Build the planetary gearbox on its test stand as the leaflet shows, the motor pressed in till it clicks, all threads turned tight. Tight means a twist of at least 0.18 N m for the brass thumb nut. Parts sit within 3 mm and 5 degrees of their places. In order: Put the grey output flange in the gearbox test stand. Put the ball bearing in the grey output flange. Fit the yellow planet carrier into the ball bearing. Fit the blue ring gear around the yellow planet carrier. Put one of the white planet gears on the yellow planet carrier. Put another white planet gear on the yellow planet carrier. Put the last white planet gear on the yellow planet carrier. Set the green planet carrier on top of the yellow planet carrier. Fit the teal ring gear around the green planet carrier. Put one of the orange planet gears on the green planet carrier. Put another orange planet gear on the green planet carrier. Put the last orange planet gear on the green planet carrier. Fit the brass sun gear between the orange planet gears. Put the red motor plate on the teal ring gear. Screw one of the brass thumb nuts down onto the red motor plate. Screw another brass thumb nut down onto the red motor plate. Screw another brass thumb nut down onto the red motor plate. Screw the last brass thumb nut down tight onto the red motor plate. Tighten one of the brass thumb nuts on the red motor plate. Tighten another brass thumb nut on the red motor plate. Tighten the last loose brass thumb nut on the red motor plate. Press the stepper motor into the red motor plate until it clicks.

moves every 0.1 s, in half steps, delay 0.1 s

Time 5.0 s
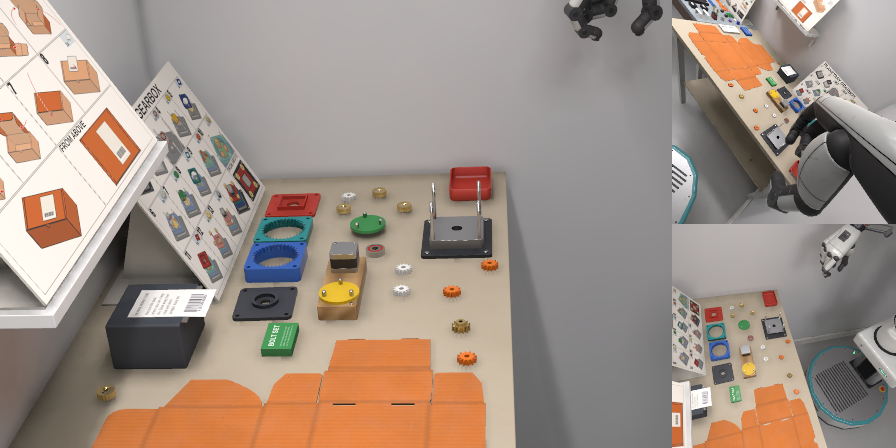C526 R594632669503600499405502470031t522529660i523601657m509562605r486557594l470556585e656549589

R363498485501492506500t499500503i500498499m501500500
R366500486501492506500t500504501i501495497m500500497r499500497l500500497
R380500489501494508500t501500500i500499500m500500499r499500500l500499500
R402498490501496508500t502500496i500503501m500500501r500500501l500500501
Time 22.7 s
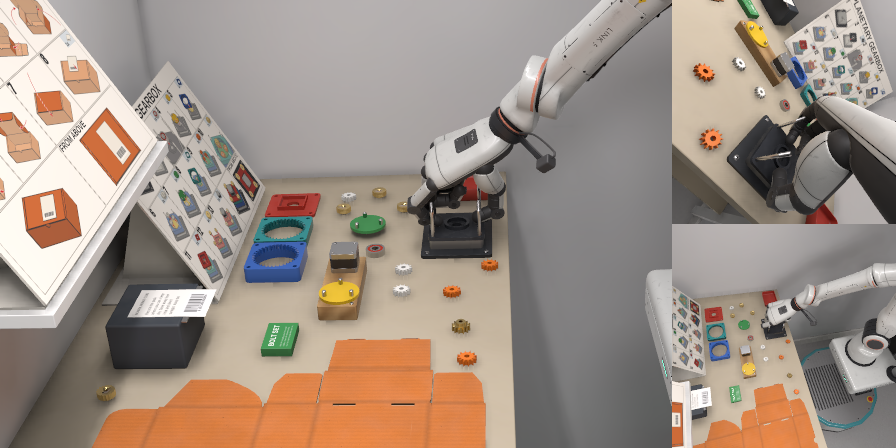C526 R534709670497595531400498496028t523532655i523601657m509562605r486557594l470556584e627579603

R500498500
R500486500
R496470498t501504500i501497500
R481450494t501504499i500498499
R462436493t501507498i501495498m500500497r500501497l500500498
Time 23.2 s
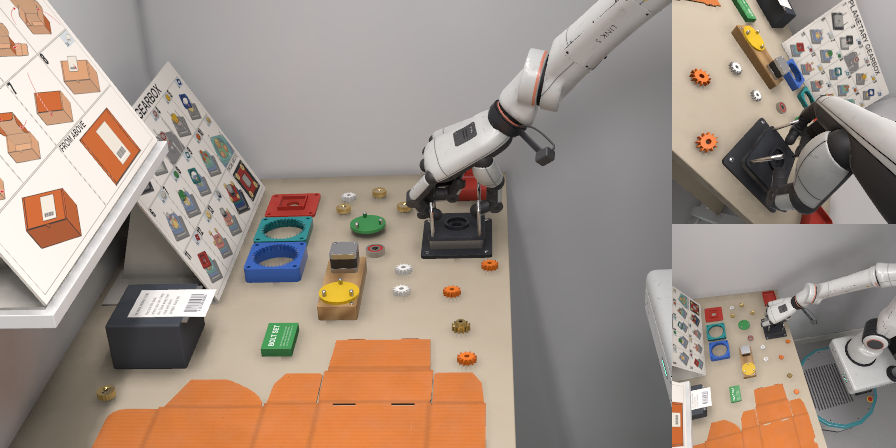C526 R533704669497595531400498496025t523534655i524599657m509562605r486557594l470555584e628579601

R439432489503498500500t500501500i500499500m500499500r499500500l500500501
R421436485t500502500i500497500m500500498r500500499l500500499
R411454482503496500500t500498501i500501501m500500502r500500502l500500501
R408474482503496500500
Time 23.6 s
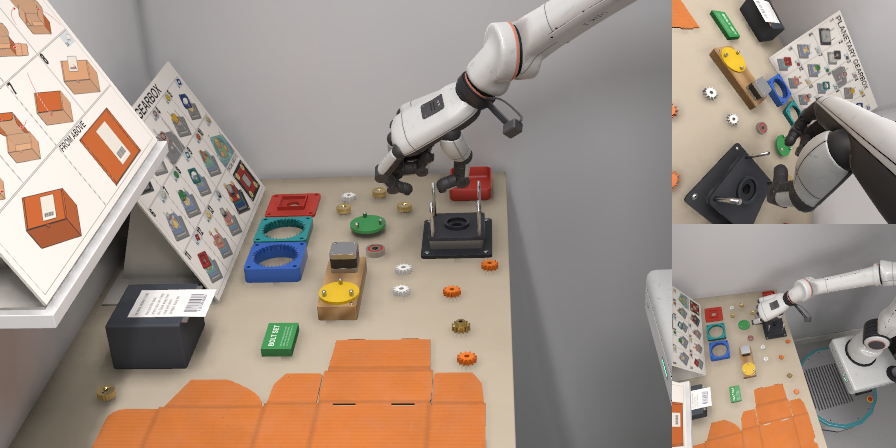C526 R519690667497594533400499495020t524538654i524596656m509562604r486557593l470555584e629579600

R420506483504498502500
R436532486502498503500
R456552488
R470556493501498504500
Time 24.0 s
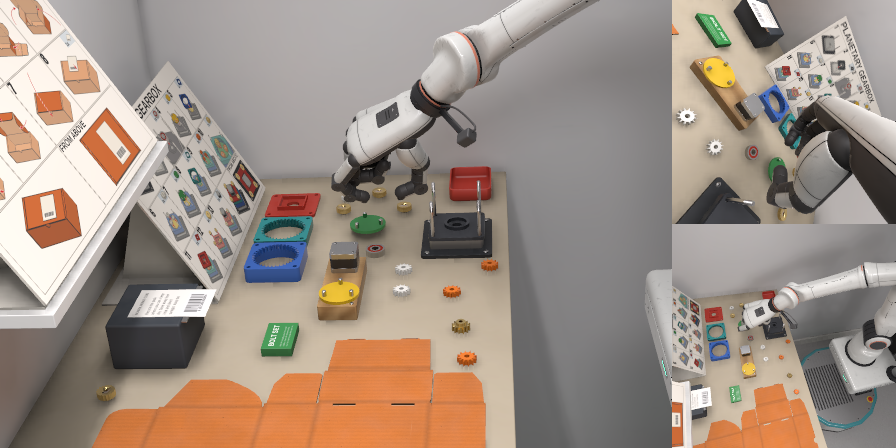C526 R502694664497594535400499493022t524536655i524597656m509562606r486557594l470556584e618580606

R484550495
R495536496
R500518497501500502500
hold
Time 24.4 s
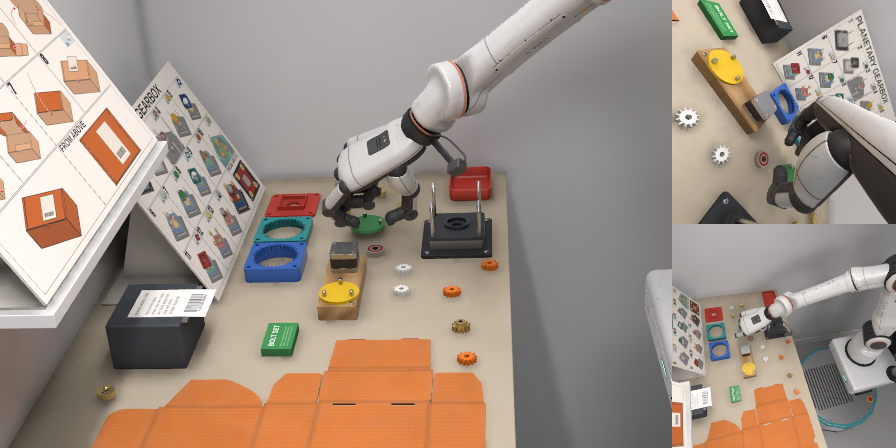C526 R499704663496594535400498492022t524536655i524597656m509562606r486557594l470556584e610582610

hold
hold
R502508499
R502518499
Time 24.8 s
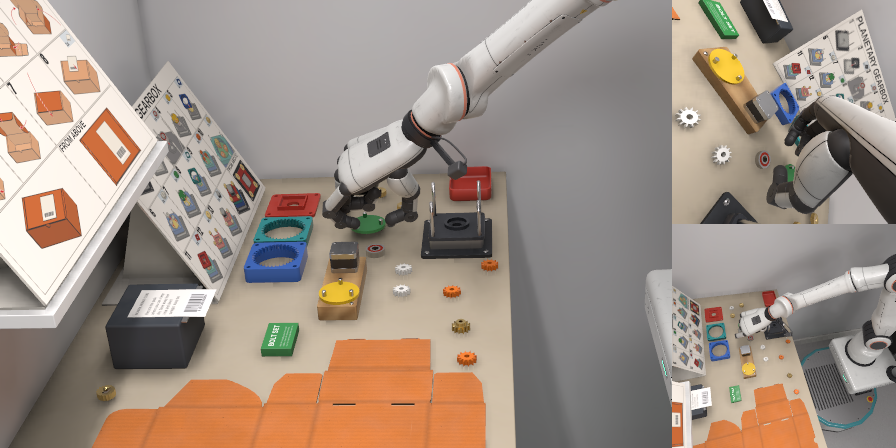C526 R499704663495593536400498492022t524536655i524597656m509562606r486557594l470556584e610582610

R502528499
R500532500
R502532499
R503528500
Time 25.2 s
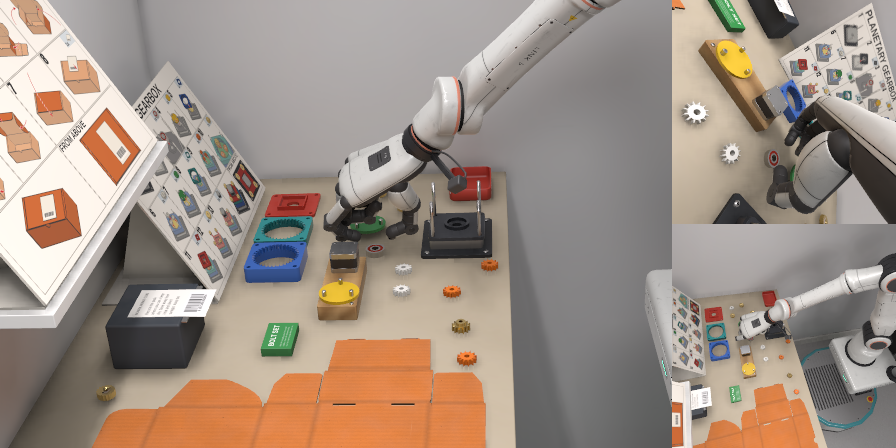C526 R499710663496593535400498492022t524536655i524597656m509562606r486557594l470556584e607584611

R503520500500498500500
R502512499
R502506499
hold
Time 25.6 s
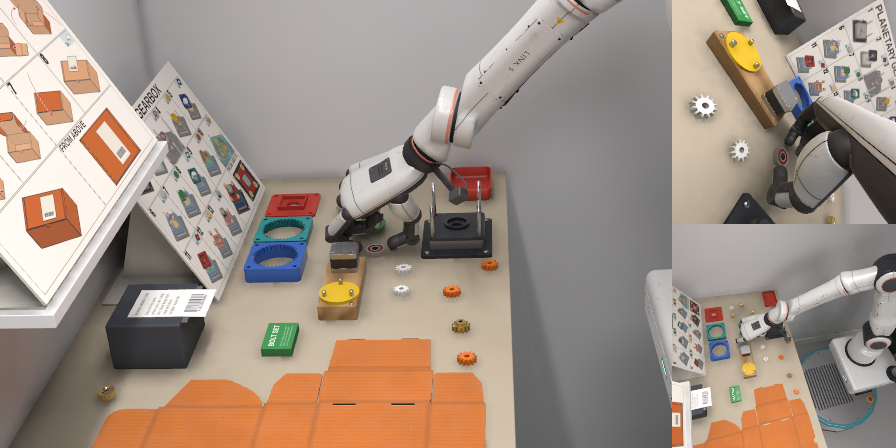C526 R499715663496594535400499492022t524536655i524597656m509562606r486557594l470556584e604585613

hold
Rt500503500i500498500
Rt500506500i500495500
hold
Rt501503500i501495500
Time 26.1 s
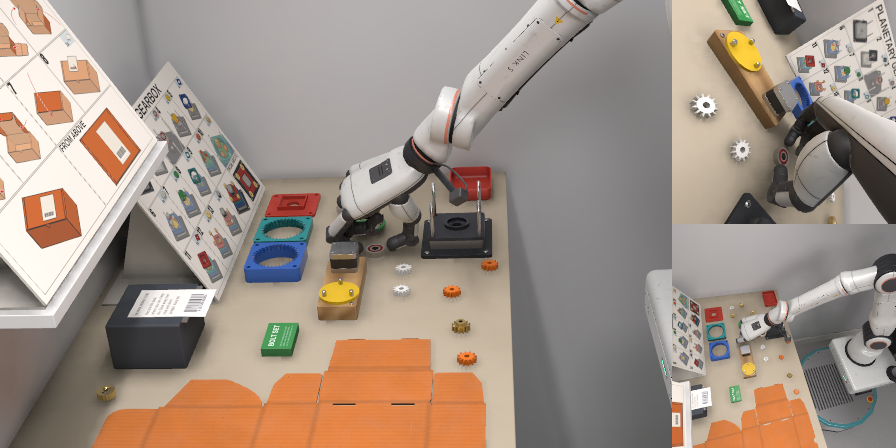C526 R499715663496593535400499492019t524539655i524596656m509562606r486557594l470556584e604585613

Ri501495500
Rt500501500i500495500
Rt500502500i500495500
Rt500503500i500495500
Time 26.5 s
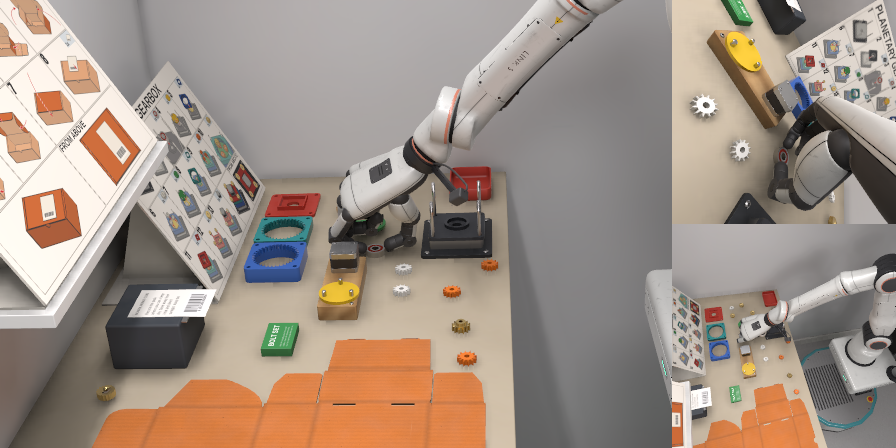C526 R499715663496593535400499492012t525542655i525589656m509562605r486557594l470556584e604585613

Rt500499499i500499499
Rt500502499i500497498m500500498r500500498l501500498
Rm500499495r500500496l501501496
Rt501504499i501496499r500500496
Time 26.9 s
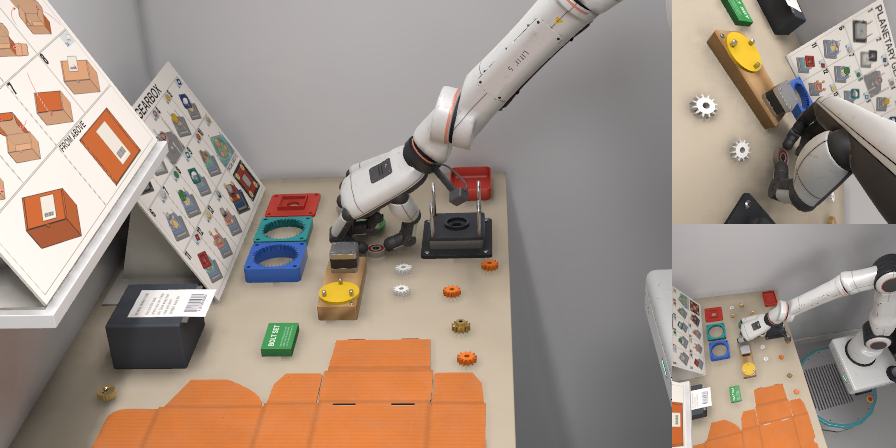C526 R499715663496593535400499492011t524542654i525588656m509562605r486557594l470556584e604585613

Rt501505499i501495499m500500495r500500496l501501496
Ri501494498m500500495r500500496l500501497
Rr500500496l500501497
Rt501506498m500500496r500501496l500501497
